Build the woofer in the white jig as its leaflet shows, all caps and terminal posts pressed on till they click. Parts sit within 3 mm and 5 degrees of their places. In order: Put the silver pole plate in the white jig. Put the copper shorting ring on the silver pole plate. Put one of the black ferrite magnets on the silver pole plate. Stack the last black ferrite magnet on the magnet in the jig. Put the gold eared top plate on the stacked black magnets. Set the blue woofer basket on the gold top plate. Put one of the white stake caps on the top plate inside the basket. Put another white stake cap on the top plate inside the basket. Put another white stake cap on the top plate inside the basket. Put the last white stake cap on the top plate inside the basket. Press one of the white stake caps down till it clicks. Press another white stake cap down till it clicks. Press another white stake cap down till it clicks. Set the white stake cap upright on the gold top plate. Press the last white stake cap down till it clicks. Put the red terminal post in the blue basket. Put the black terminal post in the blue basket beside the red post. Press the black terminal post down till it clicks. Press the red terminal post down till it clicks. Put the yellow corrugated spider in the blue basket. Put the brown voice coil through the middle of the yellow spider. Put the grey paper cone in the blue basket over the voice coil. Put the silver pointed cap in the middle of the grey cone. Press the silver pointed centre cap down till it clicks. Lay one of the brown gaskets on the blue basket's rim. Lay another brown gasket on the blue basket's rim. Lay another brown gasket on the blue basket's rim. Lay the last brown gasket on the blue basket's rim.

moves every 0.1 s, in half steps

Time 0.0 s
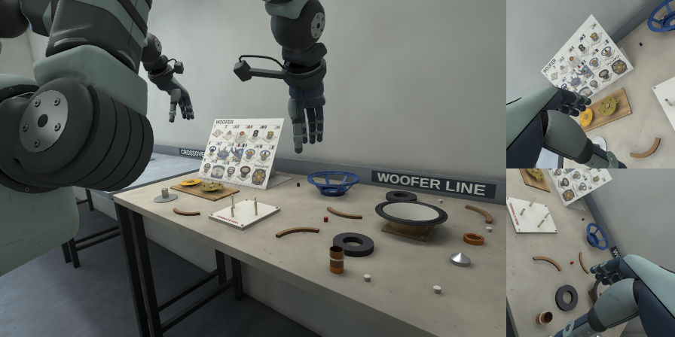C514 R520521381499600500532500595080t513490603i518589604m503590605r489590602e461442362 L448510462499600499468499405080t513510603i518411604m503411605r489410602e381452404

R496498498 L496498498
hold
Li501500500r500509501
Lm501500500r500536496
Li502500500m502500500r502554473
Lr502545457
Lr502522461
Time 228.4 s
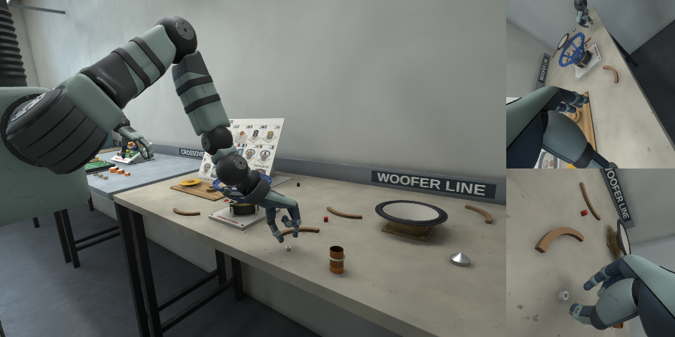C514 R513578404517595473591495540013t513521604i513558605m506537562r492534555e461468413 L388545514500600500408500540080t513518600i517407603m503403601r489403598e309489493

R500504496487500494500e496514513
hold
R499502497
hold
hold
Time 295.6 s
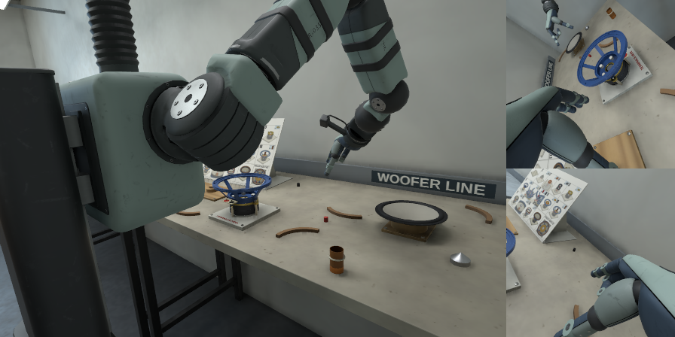C514 R546548442456587524529489595059t513489603i513585605m505537562r492534556e535458373 L447545500500600500408500539080t513518600i517407603m503403601r489403598e367489479

R506526492499506506500t500505501i500497500
R513554486498512513500t500509501i500493500
R519578483496516518500t500512501i500491500
R520588481498516519500t500510501i500492499
R518588482498516519500i500492499
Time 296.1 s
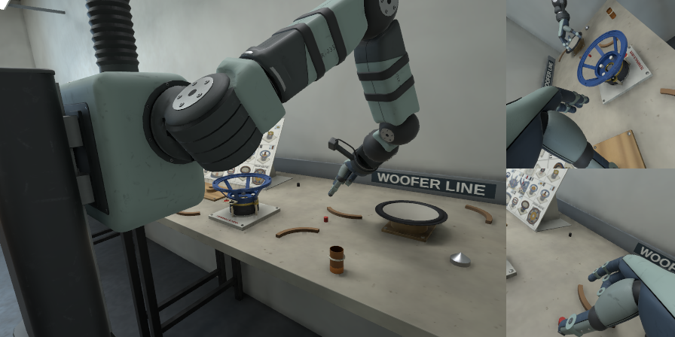C514 R550565439448581527541496591041t513502606i513574605m505537562r492534556e544469374 L447545500500600500408500539080t513518600i517407603m503403601r489403598e367489479

R514578485499514515500t499505499i499491500
R511562487499510511500t499508499i499490500
R507546490500508509500t500509499i500489500
R503526493t500509500i500495500
Rt500510500i500495500
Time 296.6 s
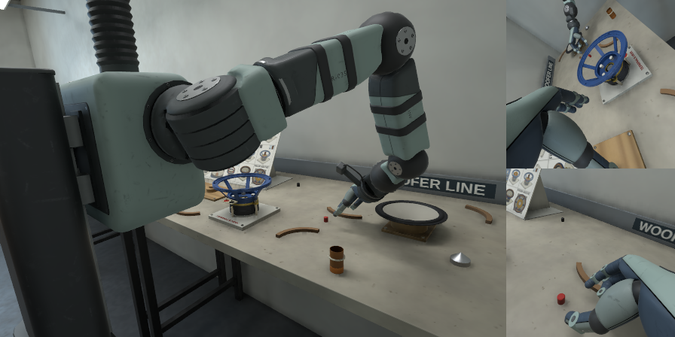C514 R552577437443577531548500588024t512512604i513562605m505537562r492534556e551483374 L447545500500600500408500539080t513518600i517407603m503403601r489403598e367489479

Rt500502500i500496499
Rt501515497i502482496m500500498r500500498
Rt500500499i500498500m500500501r500500499
Rt500502500m500500501r500500501
Rt500507499i500496499m501500500r500500501
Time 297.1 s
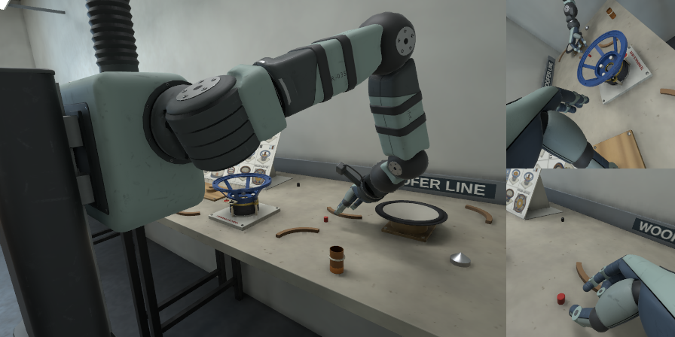C514 R552577437443577530548500588014t513519604i513556605m505537562r492534555e551483374 L447545500500600500408500539080t513518600i517407603m503403601r489403598e367489479

Rt500500501i500503501m501500500
Rm500499500
Rt500496501m499500501
hold
hold
R498500499
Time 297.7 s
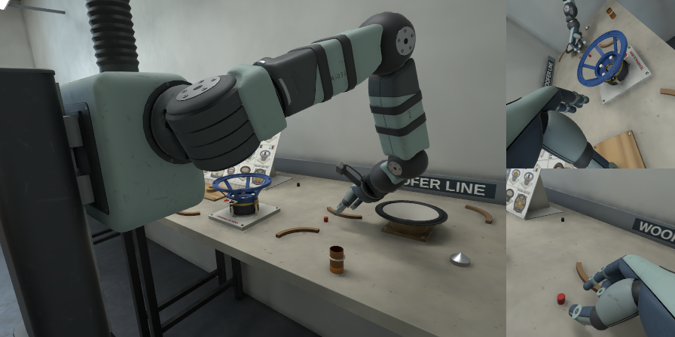C514 R552577437443577530548500588014t513520604i513558606m505537563r492534555e551483374 L447545500500600500408500539080t513518600i517407603m503403601r489403598e367489479

R495502502i499501500
R492504503
R490504502
R492504503
R491504505
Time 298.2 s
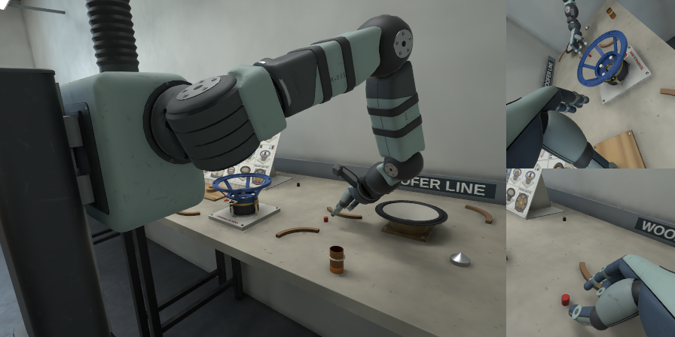C514 R550578438443577530548500588015t513520604i513559606m505537563r492534555e551484375 L447545500500600500408500539080t513518600i517407603m503403601r489403598e367489479

R491506505
R490506502
R492504503
R492504503
R492504503
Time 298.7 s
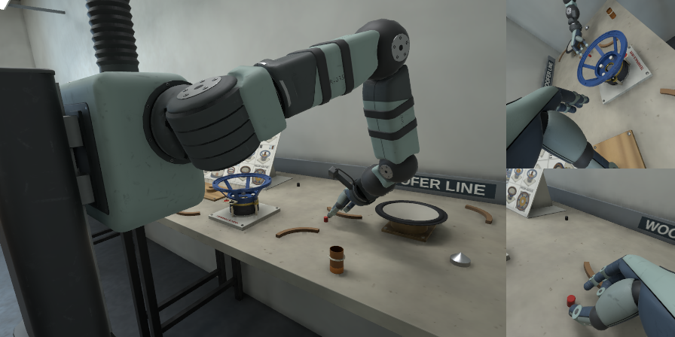C514 R548580439443577530547500588015t513520604i513559606m505537563r492534555e550485376 L447545500500600500408500539080t513518600i517407603m503403601r489403598e367489479

R490504502
R491504505
R491504505
R492504503
R493506501
